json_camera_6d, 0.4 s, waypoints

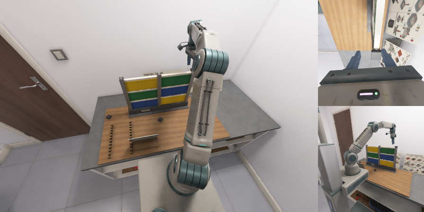R 229 -287 753, 14 61 78, -31 -72 62, 58. Base. Head -11 49. Camera 855, 0 -65 -76
{"arm": {"position": [0.229, -0.287, 0.753], "rotation": [-0.941, 0.325, -0.092, -0.309, -0.718, 0.623], "gripper": 0.058}, "base": [0.000, 0.000, 0.000], "head": [-0.199, 0.859]}

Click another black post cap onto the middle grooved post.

{"arm": {"position": [0.139, -0.203, 0.743], "rotation": [-0.849, 0.415, -0.327, -0.528, -0.646, 0.551], "gripper": 0.062}, "base": [0.000, 0.000, 0.000], "head": [-0.197, 0.859]}
